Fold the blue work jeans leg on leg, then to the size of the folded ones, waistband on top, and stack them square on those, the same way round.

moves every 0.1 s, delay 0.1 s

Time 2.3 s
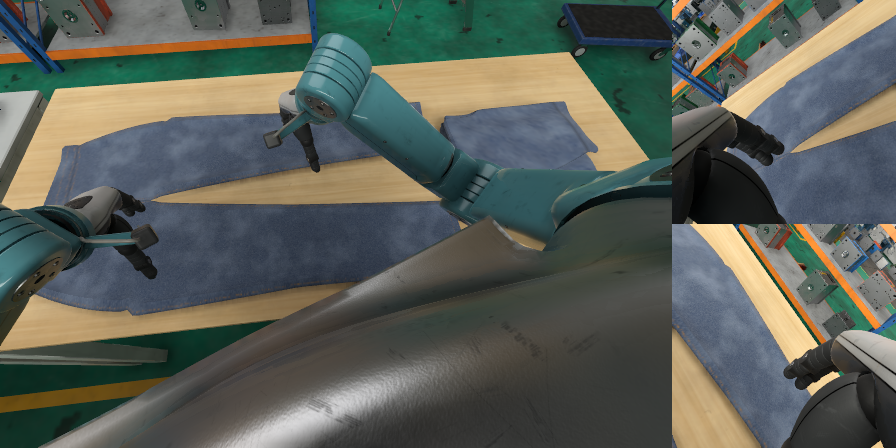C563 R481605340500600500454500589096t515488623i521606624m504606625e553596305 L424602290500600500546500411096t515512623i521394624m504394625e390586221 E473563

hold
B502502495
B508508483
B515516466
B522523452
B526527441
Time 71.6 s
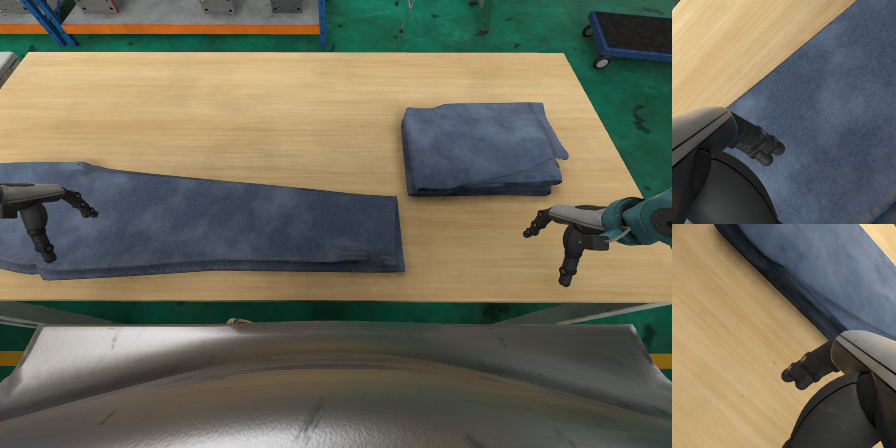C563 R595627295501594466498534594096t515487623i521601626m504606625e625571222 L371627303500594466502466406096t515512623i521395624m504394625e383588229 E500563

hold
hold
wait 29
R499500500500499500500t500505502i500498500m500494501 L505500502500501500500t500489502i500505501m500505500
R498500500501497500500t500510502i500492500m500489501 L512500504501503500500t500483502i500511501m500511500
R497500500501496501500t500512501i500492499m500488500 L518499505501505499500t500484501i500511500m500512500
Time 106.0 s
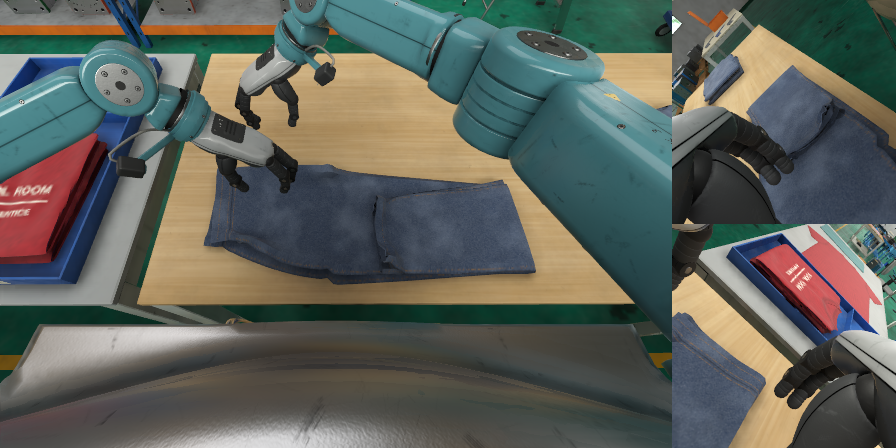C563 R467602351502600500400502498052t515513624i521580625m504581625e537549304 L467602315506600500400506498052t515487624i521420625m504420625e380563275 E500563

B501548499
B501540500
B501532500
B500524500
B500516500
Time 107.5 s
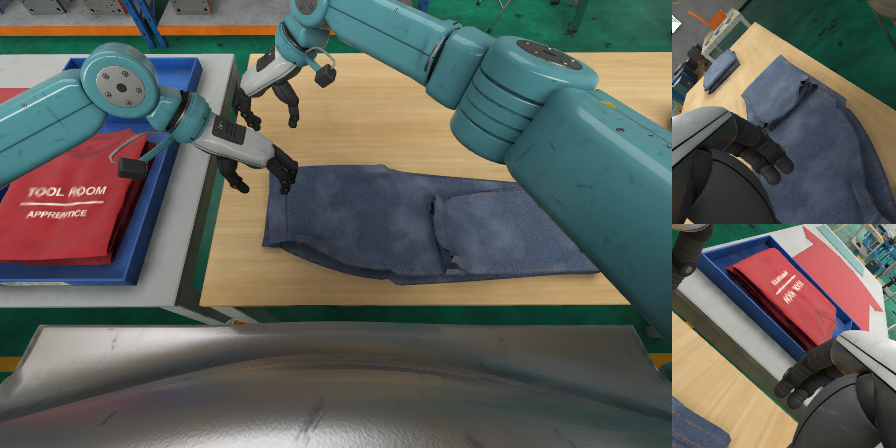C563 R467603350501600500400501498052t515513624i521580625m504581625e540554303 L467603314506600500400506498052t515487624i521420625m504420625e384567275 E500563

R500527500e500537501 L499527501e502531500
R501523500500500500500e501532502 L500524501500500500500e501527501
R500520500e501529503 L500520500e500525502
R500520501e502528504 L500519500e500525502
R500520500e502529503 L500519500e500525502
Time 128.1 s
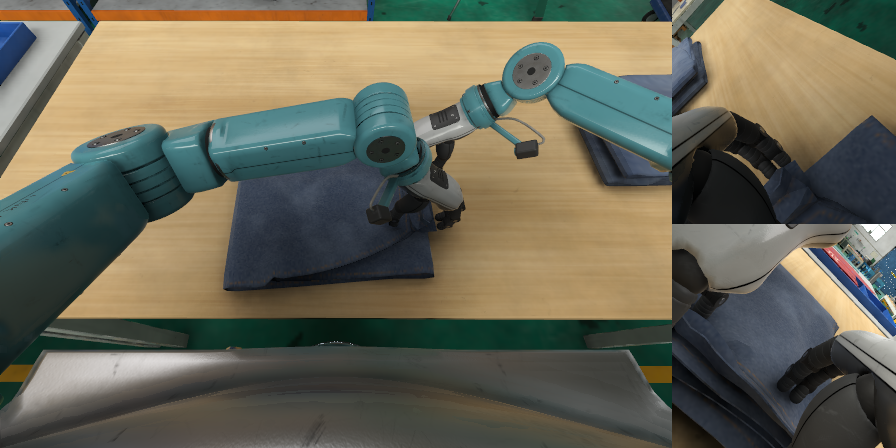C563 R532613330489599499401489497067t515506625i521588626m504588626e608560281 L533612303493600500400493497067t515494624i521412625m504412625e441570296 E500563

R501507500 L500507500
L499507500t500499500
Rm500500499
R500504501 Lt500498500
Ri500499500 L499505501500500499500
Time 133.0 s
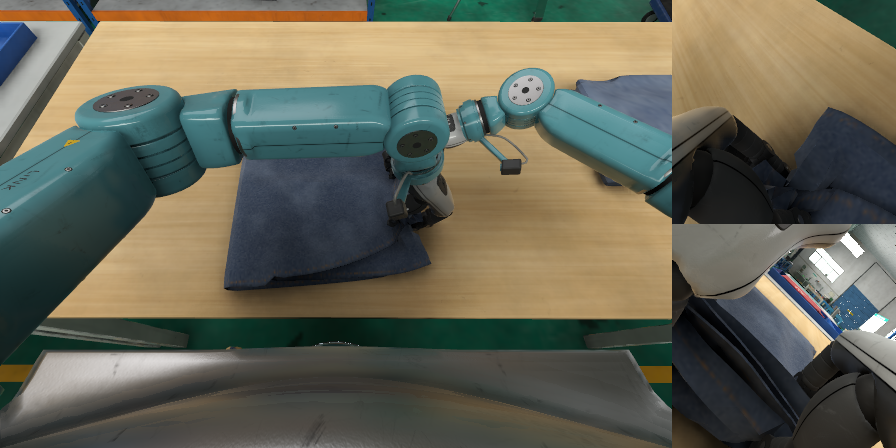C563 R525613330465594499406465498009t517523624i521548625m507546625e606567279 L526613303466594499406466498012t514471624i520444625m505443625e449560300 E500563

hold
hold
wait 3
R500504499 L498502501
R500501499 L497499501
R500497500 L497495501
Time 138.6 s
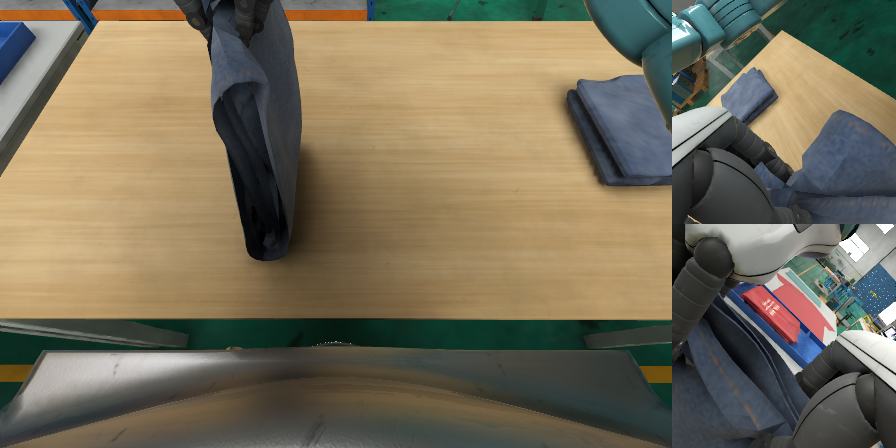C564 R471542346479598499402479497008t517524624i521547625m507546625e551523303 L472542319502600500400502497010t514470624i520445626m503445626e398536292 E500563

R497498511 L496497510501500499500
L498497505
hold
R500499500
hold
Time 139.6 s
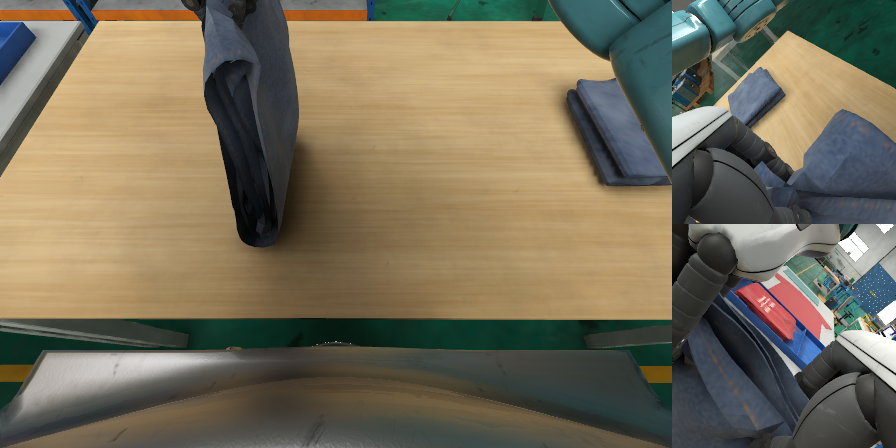C563 R470541350479598500402479497008t517524624i521547625m507546625e546522303 L470541323503600500400503497010t514470624i520445626m503445626e398536293 E500563

hold
hold
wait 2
B501497500
B502490500
B503482500
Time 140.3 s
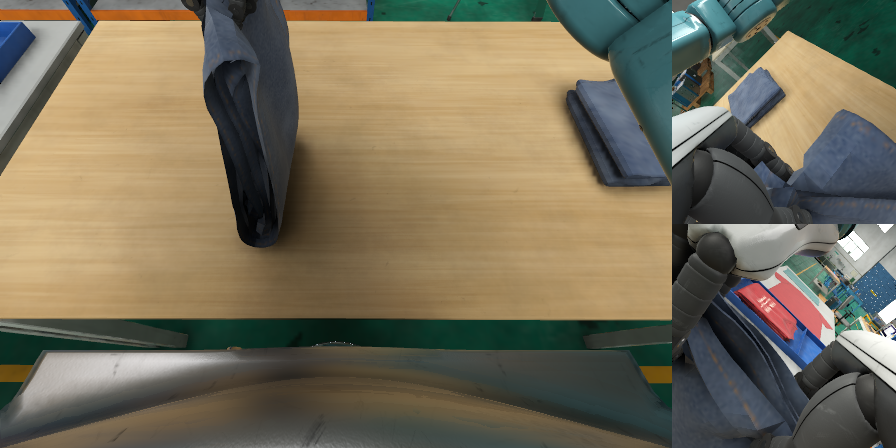C563 R470541350480598499402480497008t517524624i521547625m507546625e546522303 L470541323504600500400504497010t514470624i520445626m503445626e399536293 E500563

B504475500
B505468500
L501499500 B506462501
B507456501
B508451500
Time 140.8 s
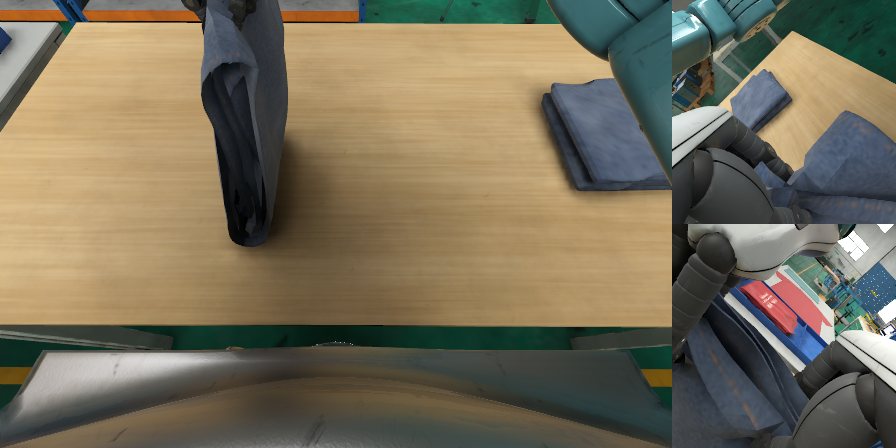C563 R470541350479598499402479497008t517524624i521547625m507546625e546522303 L470542323503600500400503497010t514470624i520445626m503445626e398536293 E500563

B508446500
B509442501
B510438501
B511435501
B511433501
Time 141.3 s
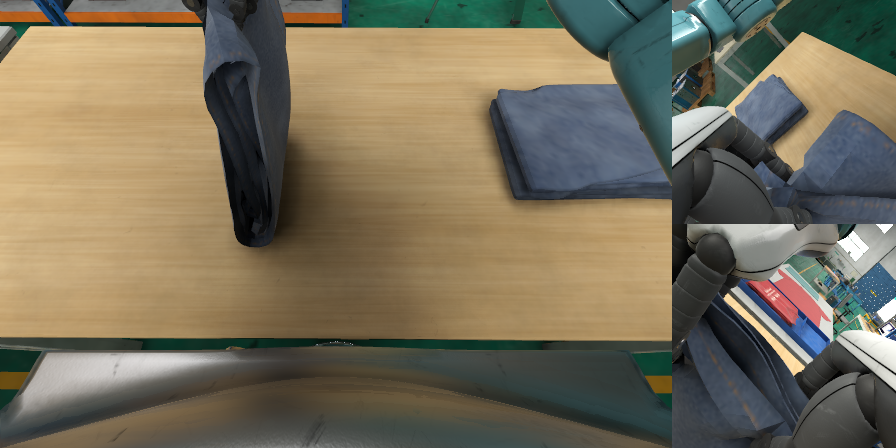C563 R470541350479598499402479497008t517524624i521547625m507546625e546522303 L470542323503600500400503497010t514470624i520445626m503445626e398536293 E500563

B511432501
R500499499 B511431500
B511431500
B511431501
B511433501
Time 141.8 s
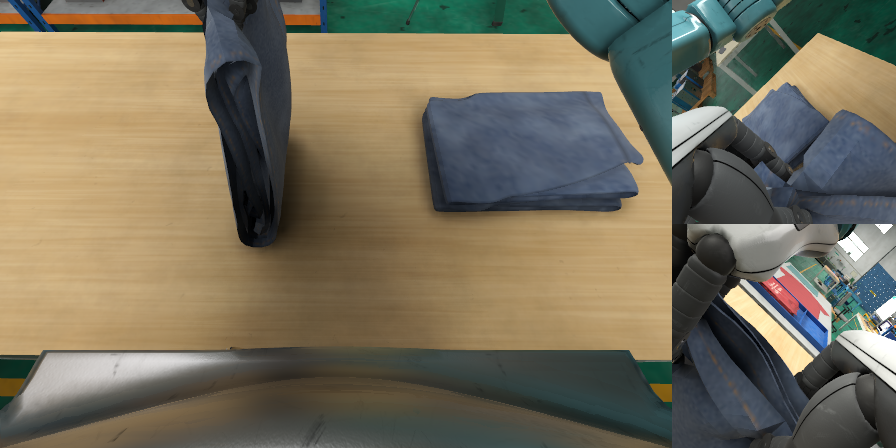C564 R470541350479598499402479497008t517524624i521547625m507546625e546522303 L470542323503600500400503497010t514470624i520445626m503445626e398536293 E500563

B511435501
B510438501
B509442501
B508447500
B508452500
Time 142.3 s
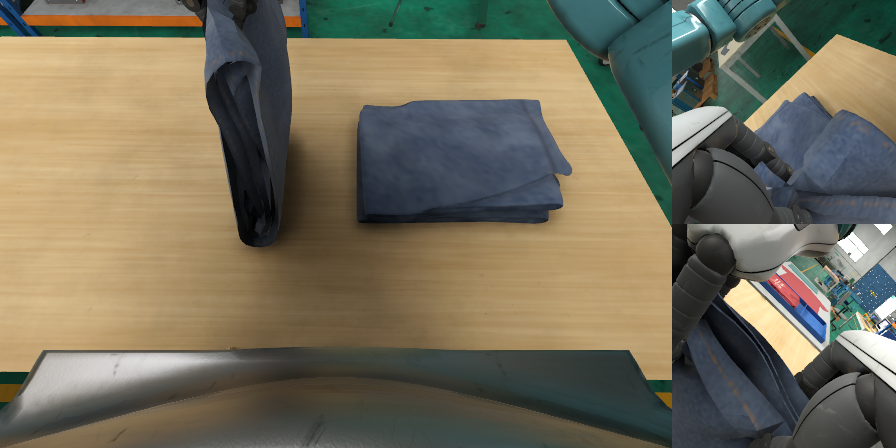C563 R470541350479598499402479497008t517524624i521547625m507546625e546522303 L470542323503600500400503497010t514470624i520445626m503445626e398536293 E500563

B507457500
B506463501
B505469501
B504476500
B503483500
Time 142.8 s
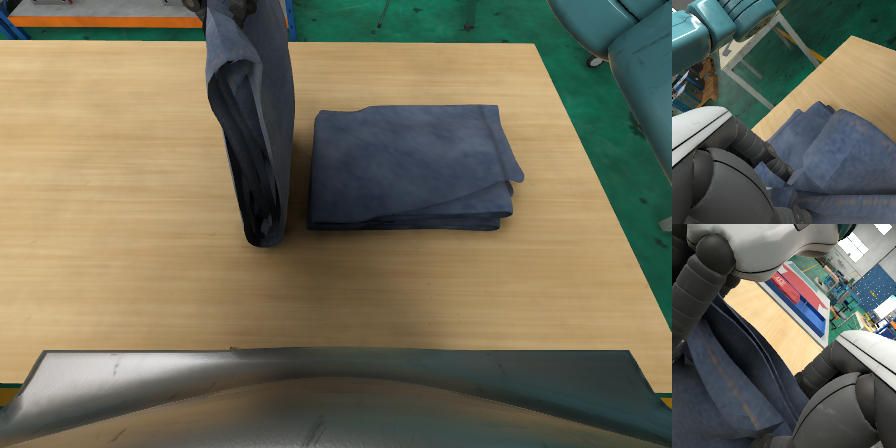C563 R470541350479598499402479497008t517524624i521547625m507546625e546522303 L470542323503600500400503497010t514470624i520445626m503445626e398536293 E500563

B502490500
hold
hold
L499499499
hold
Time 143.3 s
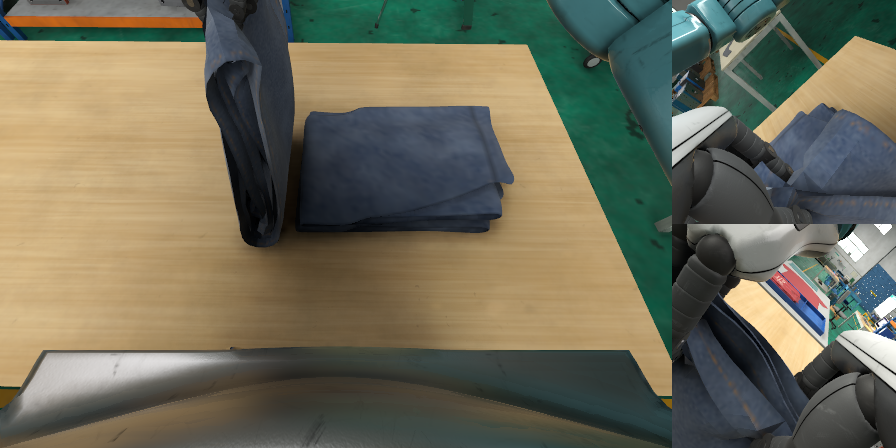C563 R470541350479598499402479497008t517524624i521547625m507546625e546522303 L470542323503600500400503497010t514470624i520445626m503445626e398536293 E500563

L501499500
hold
hold
hold
hold
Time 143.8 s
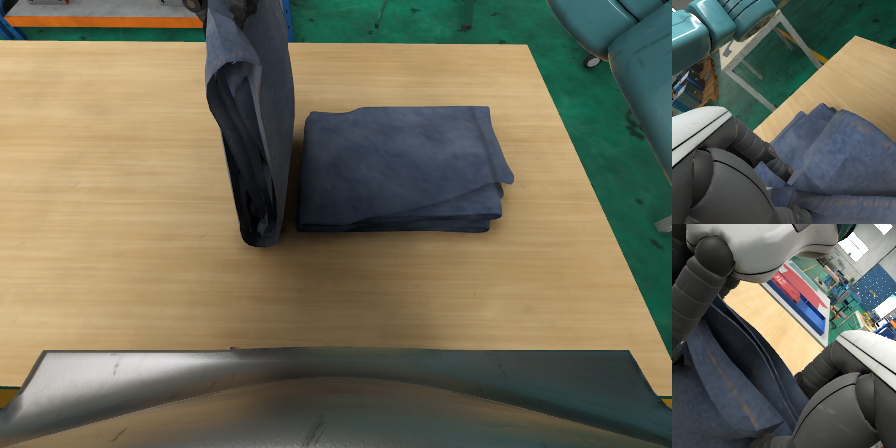C563 R470541350479598499402479497008t517524624i521547625m507546625e546522303 L470542323503600500400503497010t514470624i520445626m503445626e398536293 E500563

hold
hold
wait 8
R501497499 L501497499
R503494499500500501500 L503494499
R505491499e505494500 L504492499500500499500
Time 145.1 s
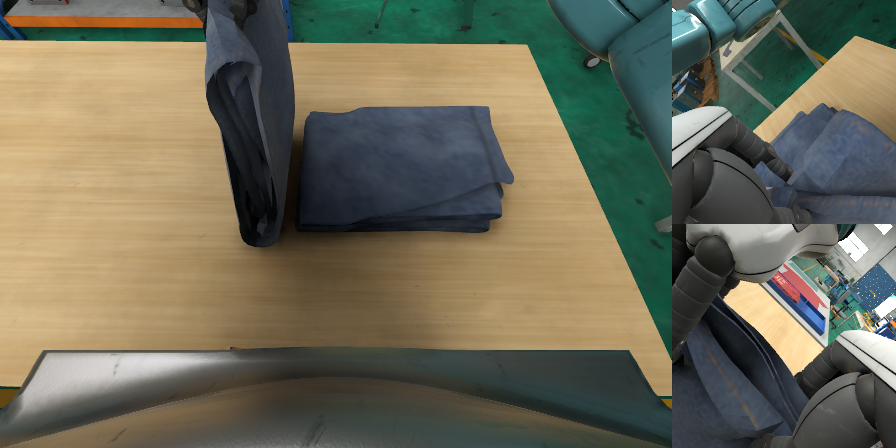C564 R470541350479598499402479497008t517524624i521547625m507546625e547521303 L471541323503600501400503497010t514470624i520445626m503445626e399535293 E500563

R506489500500500502500e507492499 L504492500
R505488500 L504491500500500499500
R505489499500500501500 L505491499
R504490499500500501500 L505492499500500499500
R504492499500501501500 L503494499
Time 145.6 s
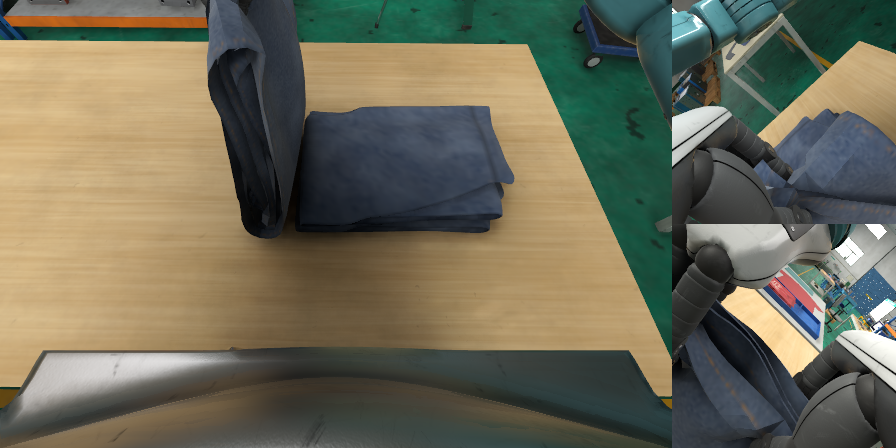C563 R473535350477597499403477497008t517524624i521547625m507546625e549518302 L473537323505600500400505498010t514470624i520445626m503445626e401533294 E500563

L501496500
R501498500
hold
hold
hold
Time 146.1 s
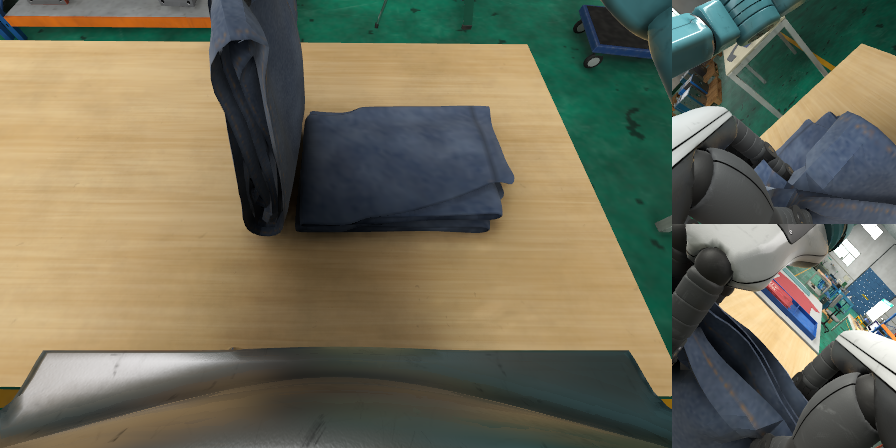C563 R473534350476597499403476498008t517524624i521547625m507546625e550518302 L474536323505600500400505498010t514470624i520445626m503445626e401533294 E500563

hold
hold
hold
hold
hold
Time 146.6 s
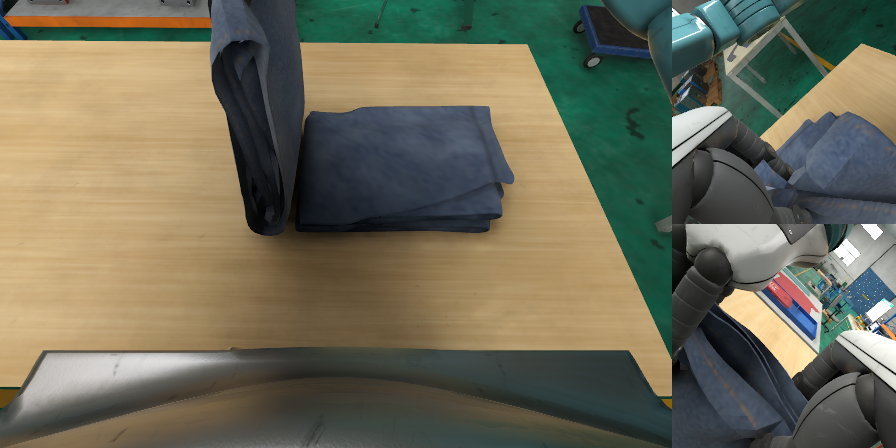C563 R473534350476597499403476498008t517524624i521547625m507546625e550518302 L474536323505600500400505498010t514470624i520445626m503445626e401533294 E500563

hold
hold
hold
hold
hold
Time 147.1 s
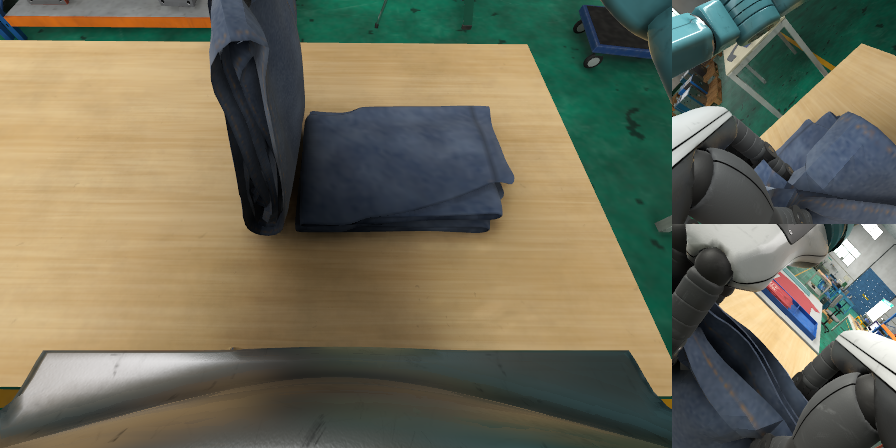C563 R473534350476597499403476498008t517524624i521547625m507546625e550518302 L474536323505600500400505498010t514470624i520445626m503445626e401533294 E500563

hold
R503499500 L503499500
R507499500 L507499500
R511499501500500501500 L510498500
R513499501 L512498501500500499500
R515499501 L515499501
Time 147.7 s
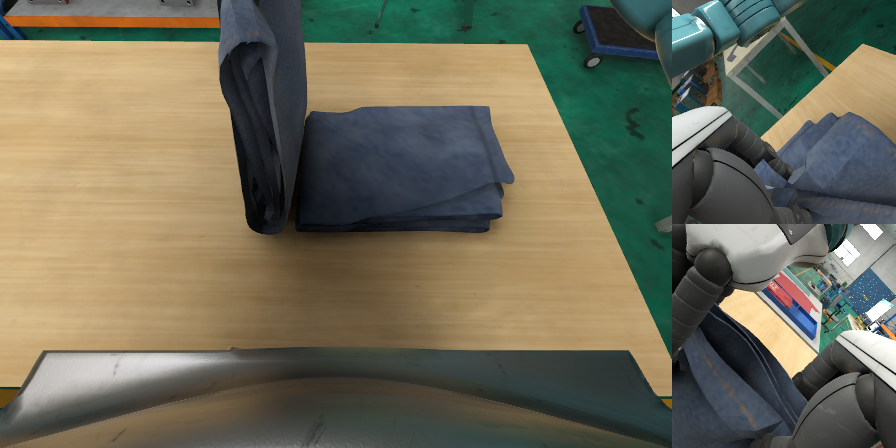C563 R476534350475597500403475498008t517524624i521547625m507546625e554519303 L477536324505600500400505498010t514470624i520445626m503445626e404533296 E500563

R517499501500499501500 L517499501500500499500
R520499501 L520499501
R523499501500500501500 L522499501500500499500
R525501500 L524501500
R527504500e524506498 L526504500500500499500
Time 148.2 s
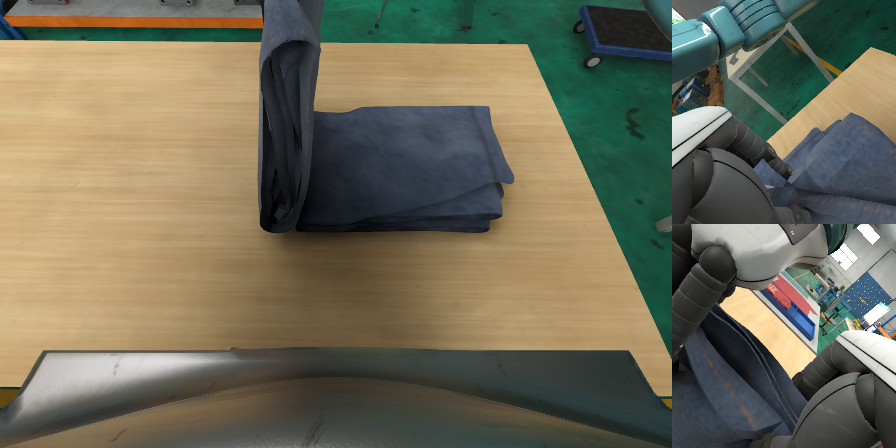C563 R487534351474597500403474498008t517524624i521547625m507546625e564521303 L487536324507600500400507498010t514470624i520445626m503445626e411532299 E500563

R528508500499500501500e525506498 L528508500
R528510500 L527510500
R527512500 L526512499500500499500
R526513500 L525512500
R525513499500500501500 L525513500
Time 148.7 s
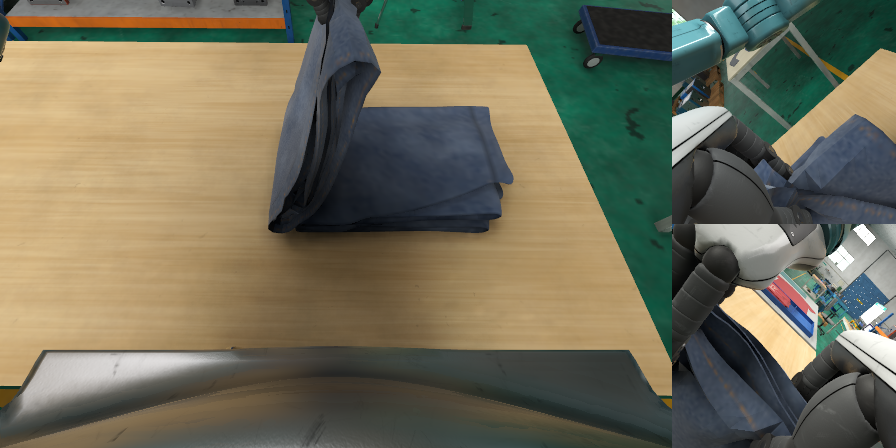C563 R501540352473596500404473498008t517524624i521547625m507546625e577527302 L502542325508600500400508498010t514470624i520445626m503445626e420534302 E500563

R524514499 L524514499500500499500
R523516499 L523514499
R522517500 L522515500
R521518500 L521517500e512504502
R521519499500499501500e516510494 L521518499
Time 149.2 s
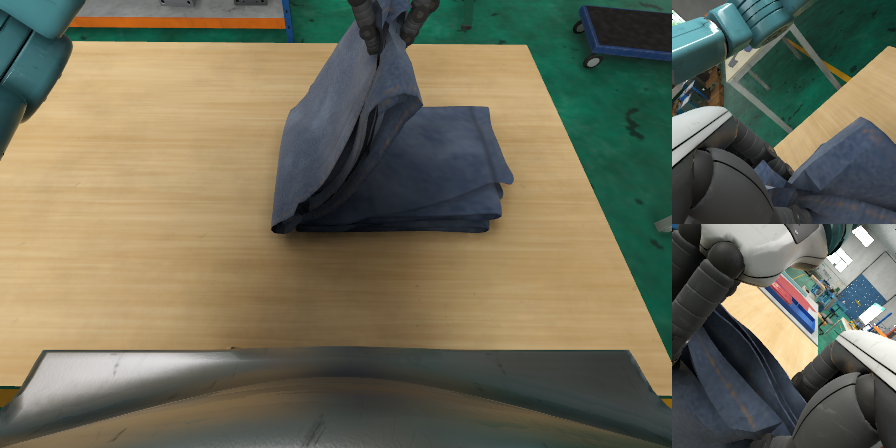C563 R514549352472596500404472498008t517524624i521547625m507546625e587534299 L514551325508600499400508498010t514470624i520445626m503445626e429538303 E500563

R521520499e516510493 L520519499
R520520500e514511492 L521520499
R520521500e512512493 L520520500
R520521500e512512492 L519520500
R519521499e511511493 L520519499
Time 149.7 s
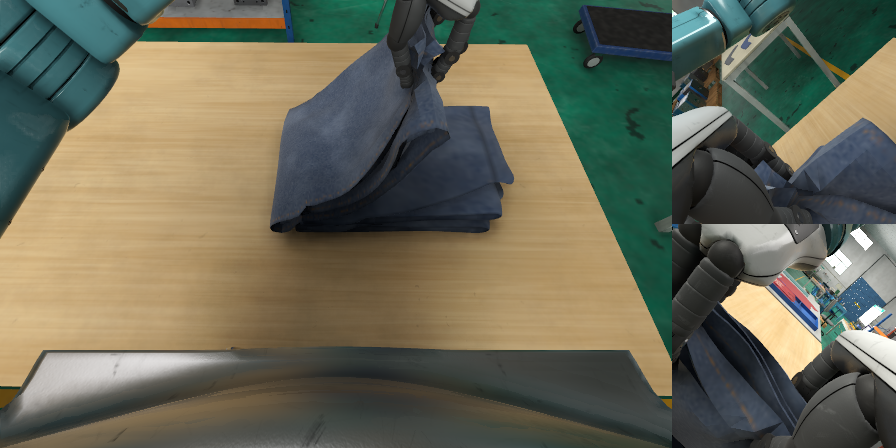C563 R525560352471596500404471497008t517524624i521547625m507546625e595540295 L525562325508600500400508498010t514470624i520445626m503445626e436542304 E500563

R518521499e510510493 L520520499
R519521500e509509493 L519520499
R519522500 L518520499501499500500
R518522499 L518521500
R518522499500500499500 L519522500500500500500
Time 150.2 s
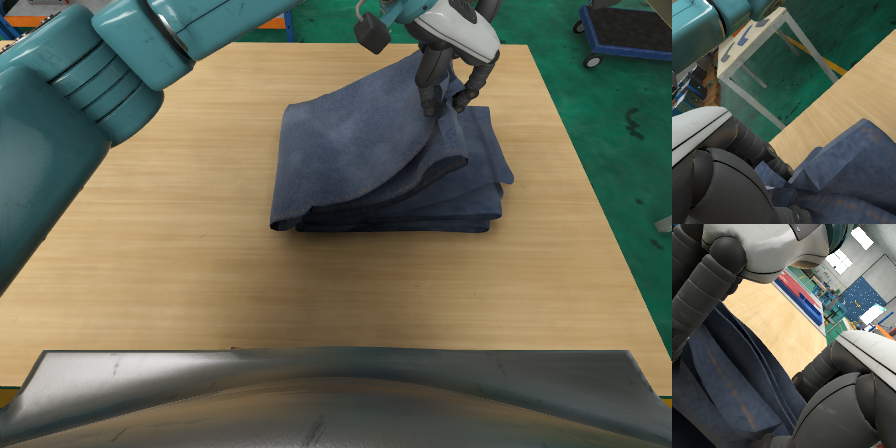C563 R535572352471596500404471497008t517524624i521547625m507546625e600546292 L535573325508600500400508497010t514470624i520445626m503445626e444547303 E500563

R518522500 L518521499e514504498
R517523500 L517521499e512499499
R515523499500500499500 L516521500501500500500e512497499
R515523499 L516522500e515498499
R514521500500500498500 L515520499500500501500e514497498
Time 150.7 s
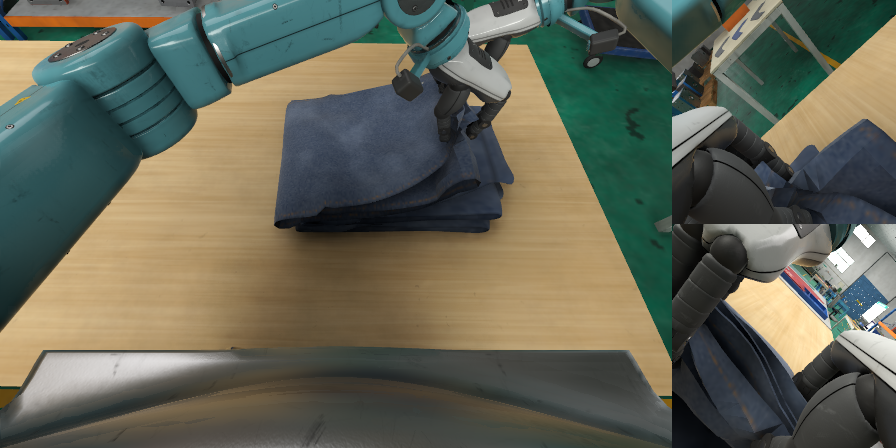C563 R543585351472596500404472498008t517524624i521547625m507546625e602551289 L544585325506600500400506498010t514470624i520445626m503445626e452547302 E500563

R513520500 L514518499e514497497
R510517500 L512516500e512501497
R509516499500500498500 L510515500500500500500
R507514500 L508514500500500501500
R506511500 L507511500
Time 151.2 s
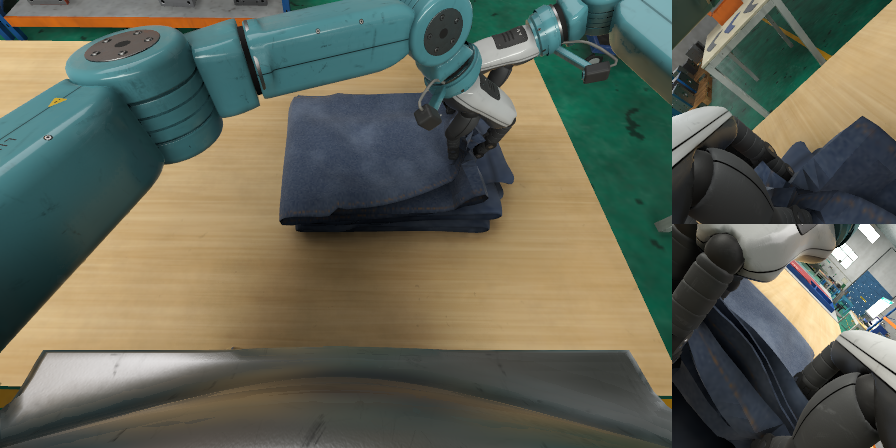C563 R550594351475597500403475498008t517524624i521547625m507546625e603554288 L551595325504600500400504498010t514470624i520445626m503445626e459548300 E500563

R505509500500500499500 L506509499
R504507500 L504507499t505468488i499522490
R502505500 L503505500500500500500
hold
L502504499
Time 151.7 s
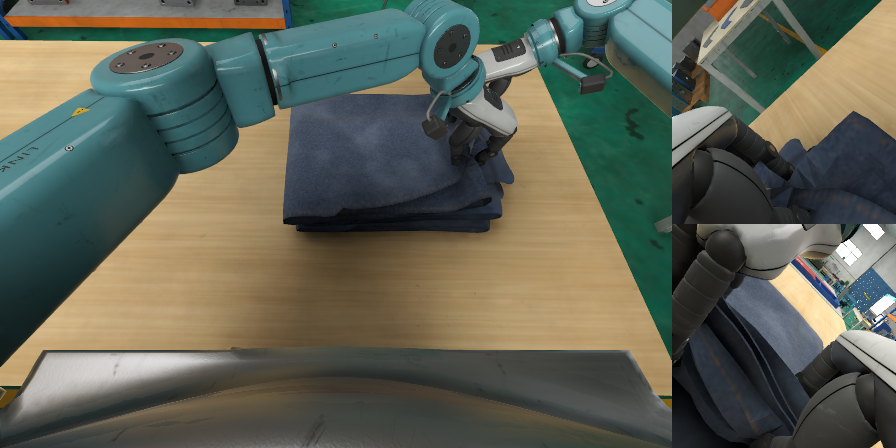C563 R551598351476597500403476497008t517524624i521547624m507546625e603555288 L552597325503600500400503498010t513470624i523445626m503444627e462549299 E500563

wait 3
Lm502513493
hold
R501501500 L501502500
R502499500 L502500500
R503497500 L503498499
R504496500 L504497499
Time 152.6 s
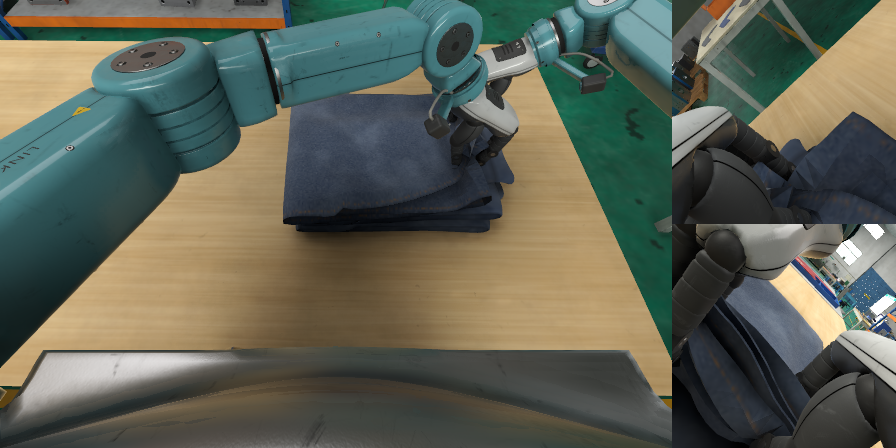C563 R551597351476597500403476497008t517524624i521547624m507546625e603555287 L553597325502600500400502498010t513470624i523446626m503444627e462548299 E500563

R505497501 L505497500
R505498501500500499500 L506498500
R505499500 L506499500
R507500500500500498500 L507500500
R508500500 L508500500
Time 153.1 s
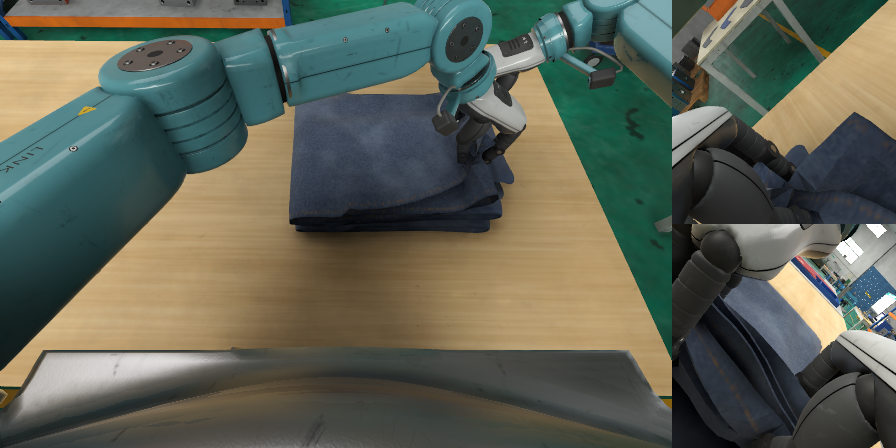C563 R554596351477597500403477498008t516524624i521547624m507546625e603554287 L555596325503600500400503498010t513470625i523446626m503444627e465548298 E500563

R508500501500500498500 L508500500
R507500501 L508500500
R505500500 L506500500
R504500500 L504500500
hold
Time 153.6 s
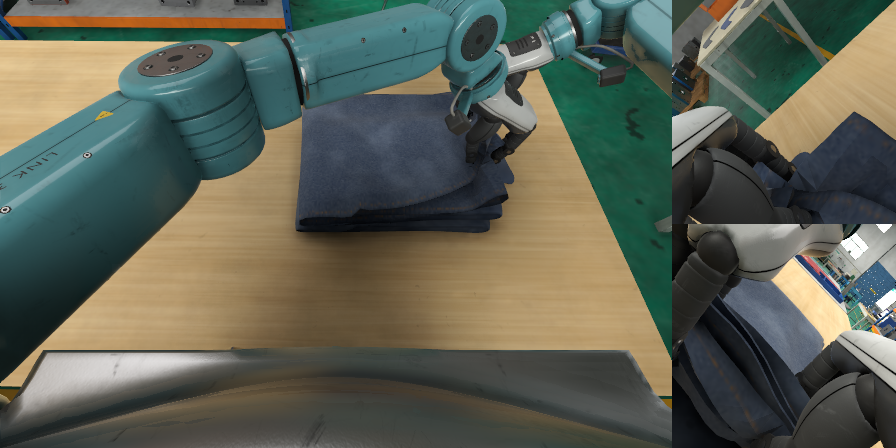C563 R557596352479598500402479498008t516524624i521547624m507546625e604553287 L558596325503600500400503498010t513470625i523446626m503444627e469547297 E500563

hold
R502500500500500498500 L500499500500500496500
R505500500500500497500t501524493i499490495m498498497 L499498501500500493500t504476492i497512494m501506496
R507499500500500496500t499506499i500512502m497516502 L498497501500500492500t502497499i499491500m501489499e483505505
R508499501500500496500t498489500i501530502m498533501 L499497500501500492500t502516500i499477500m501480499
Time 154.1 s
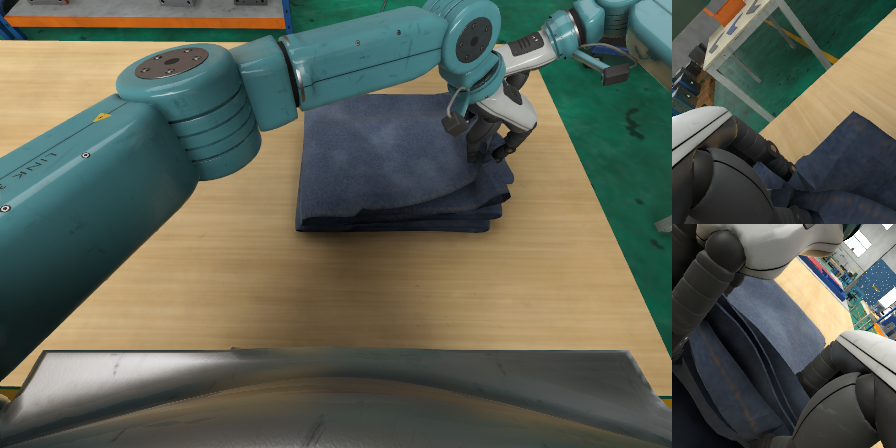C563 R558596352482598500402482498009t517524624i523548625m506548625e604552287 L558595325509600500400509497011t513470624i522444626m504443627e464549298 E500563

R507499500500500496500t498483501i498532500 L500497500501500493500t502521500i499474499m500477499e487501504
R506498500500500497500t499482500i498526498 L500497500500500494500t501522499i498477498m500480498
R506497500500500497500t500492499i498512498m500510499 L501497501499500494500t500510500i499489499m500490499
R505498500500500496500t501499499i499503499m500505499 L503497500499500494500t500503500i500498500m500498500
R505498500500500496500 L505497500500500494500t500499500
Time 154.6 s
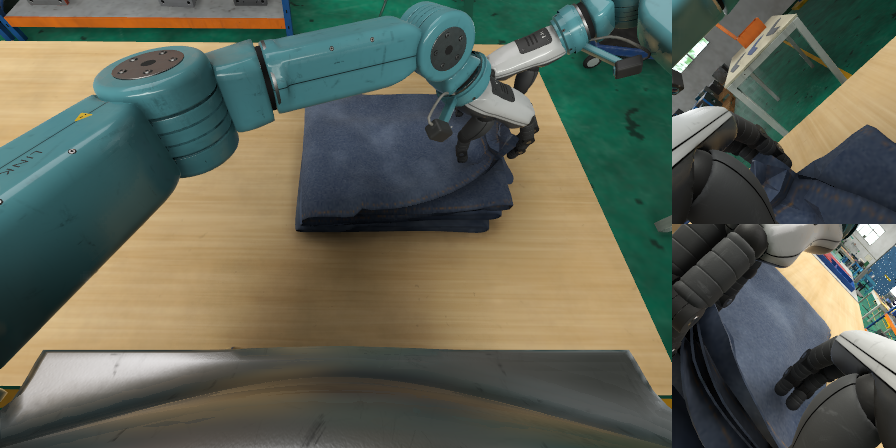C563 R562595352488599500401488498059t515509624i521584625m504582625e605550287 L559594326521598500402521498062t515491624i521414625m504415625e460551299 E500563

R506498500500500497500 L506497500500500494500
R507498500500500497500 L507497501500500494500t500499500i500501500e499502500
R508499500500500496500e502493500 L508498501500500494500
R509499500500500496500 L508498500501500494500e501501500
R509498501500500497500 L509498500500500494500e502502499
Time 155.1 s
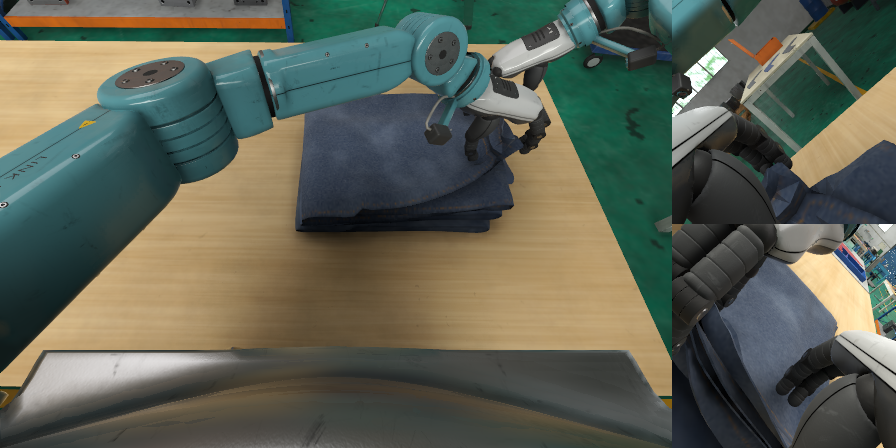C563 R566594352495600500400495498058t515510624i521583625m504583625e605548287 L563592326532595501405532498059t515490624i521416625m504417625e460553299 E500563

R510499500500500497500 L510498500500500494500e504505498
R510499500500500496500 L511498500500500493500e505507496
R510499500500500496500 L511498500500500493500e505506496
R510499500500500496500 L510497500500500494500e506505496
R510499501500500497500 L510497500500500494500e505505497
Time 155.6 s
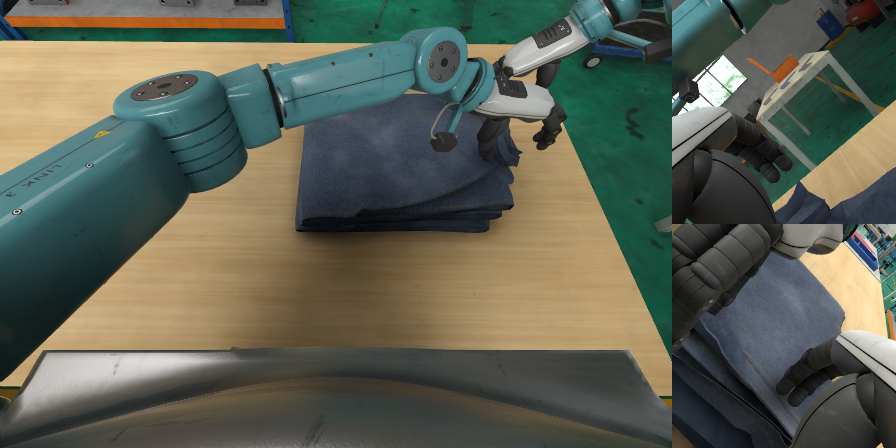C563 R572594352502600500400502498058t515510624i521583625m504583625e606546287 L569590326543590501410543498059t515490624i521416625m504417625e462555297 E500563

R509497501500500497500 L509497500500500494500t500499500e504503497
R506495500 L507495500
R504492500 L505491500
R503488500 L503487500e501487503
R501483500 L501483500e497484505
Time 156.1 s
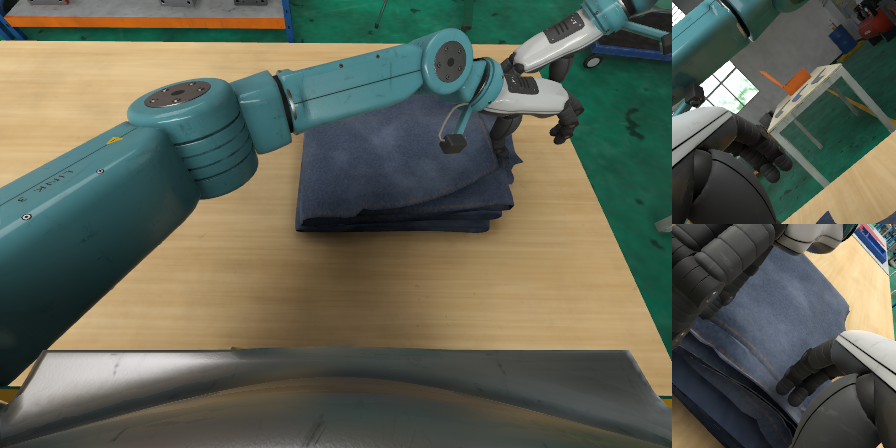C563 R576591352505600500400505498058t515510624i521583625m504583625e606544287 L573587326548588501413548498059t515490624i521416625m504417625e464553297 E500563

R501478499 L498479499e494484506
R502476498 L495476498e491484506
R504475497 L493476497e487483506
R505478497 L492478496
R504487498 L495487498
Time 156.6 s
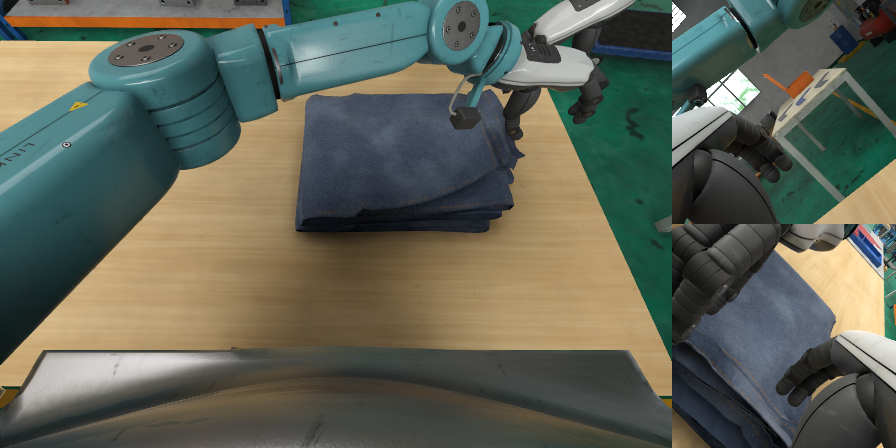C563 R577579351505600500400505498058t515510624i521583625m504583625e607539287 L571575325548588501413548498058t515490624i521416625m504417625e460544300 E500563

R502496499
L500500500
hold
hold
hold
L501500501
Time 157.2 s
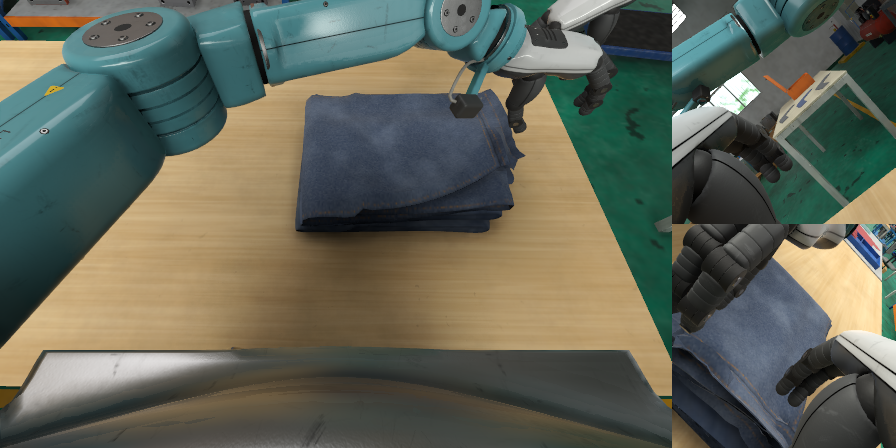C563 R578577351505600500400505498058t515510624i521583625m504583625e608538287 L570573324548588501413548498058t515490624i521416625m504417625e459544301 E500563

R501500501
hold
hold
hold
R497501500 L499501500
R494502500500500499500 L498502501
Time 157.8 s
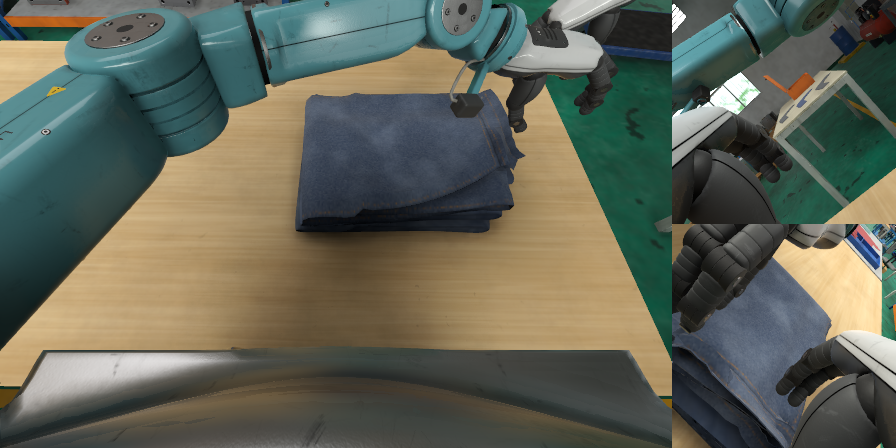C563 R578577351505600500400505498058t515510624i521583625m504583625e607538287 L570573324548588501413548498058t515490624i521416625m504417625e459544301 E500563

R492503499 L497503501
R490504499500500499500 L496504501
R489506500500500499500 L496507502
R487507500500500499500 L496508502
R487509499500500499500 L496509502
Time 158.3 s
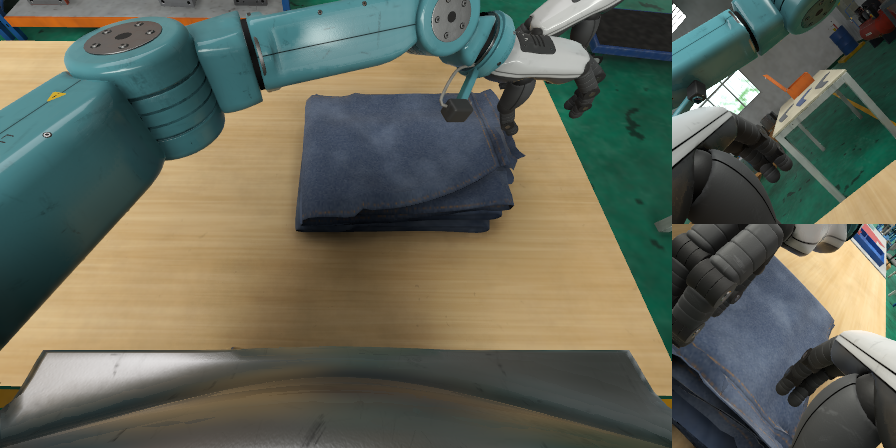C563 R572579351507600500400507498058t515510624i521583625m504583625e607540287 L568576325548588501413548498058t515490624i521416625m504417625e458546301 E500563

R488510499500500498500 L496510501
R490511500 L496512501
R493511500500500498500 L497512501
R496513500 L499513501
R499514500 L500514500
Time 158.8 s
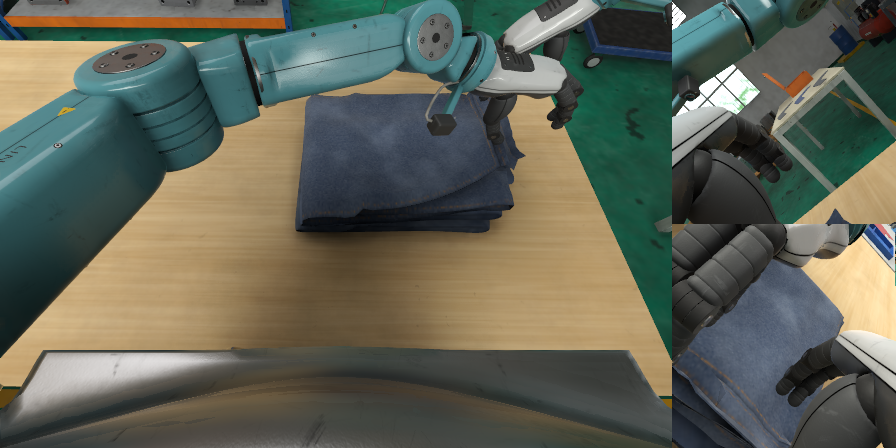C563 R568585351510599500401510498058t515510624i521583625m504583625e606542288 L567582326548587501413548498058t515490624i521416625m504417625e456551300 E500563

R500516500 L501516500
R501517500e501504498 L501517500
R503514500 L502514500
R505510500 L505510500
R510507500 L510507500
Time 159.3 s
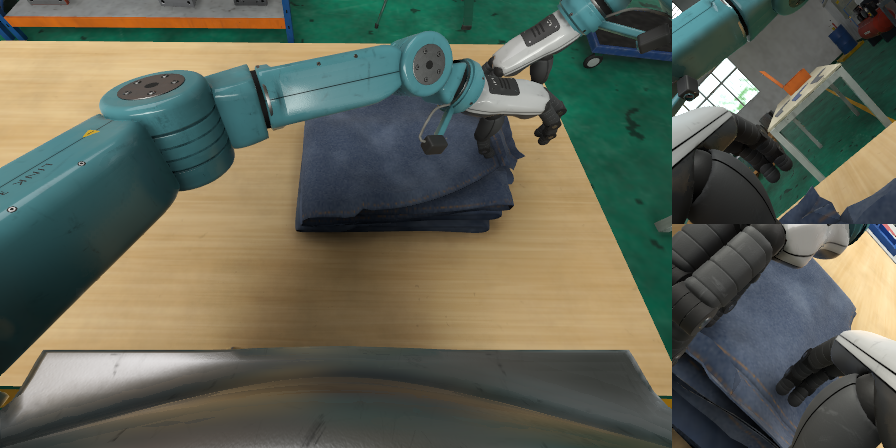C563 R569593351510599500401510498058t515510624i521583625m504583625e606545287 L568590326548587501413548498058t515490624i521416625m504417625e459556298 E500563

R514506500 L514506500
R514506500 L514507501
R511508500 L512508500
R508508500i500500501 L508508500
R507508500 L506508500t500499500
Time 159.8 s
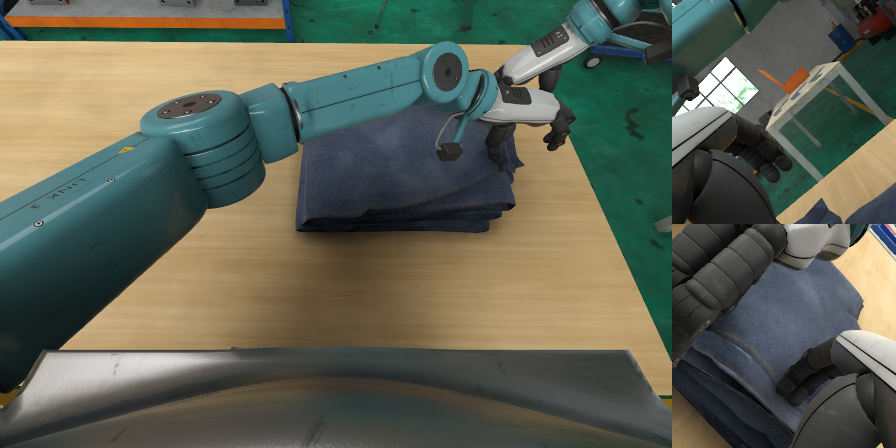C563 R575597351510599500401510498059t515510624i521584625m504583625e607546286 L574593326548588501412548498059t514490624i521416625m504417625e467558295 E500563

R505507500i501499501 L505508500
R503506500 L504507500
R502505500i501499500 L502505500
R502503500 L501503500
R502499500 L502499500t501502501
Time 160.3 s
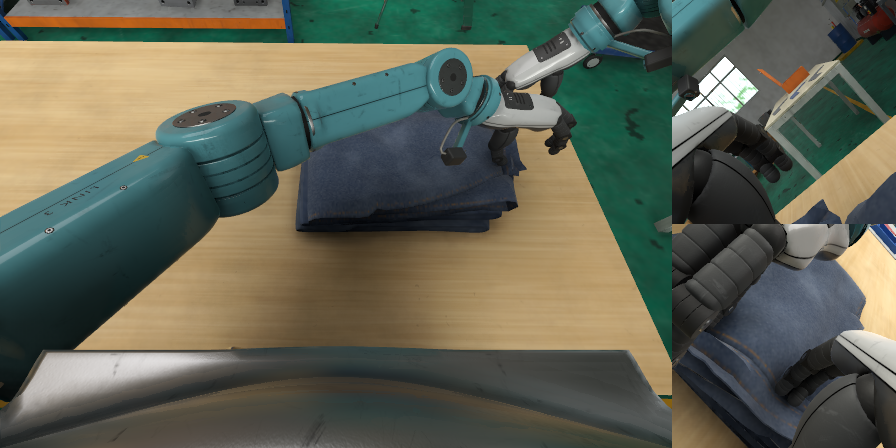C563 R576598351510600500400510498058t515510624i521583626m504583625e607547286 L576595326548588501412548498057t514488624i521416625m504417625e470559293 E500563

R502495500 L502494500t501503501
R501487500 L501487500e496490506
R500479500 L500480500t501501500e494486507
R499473500 L499473500e493483507
R497470500 L498470500t500499500
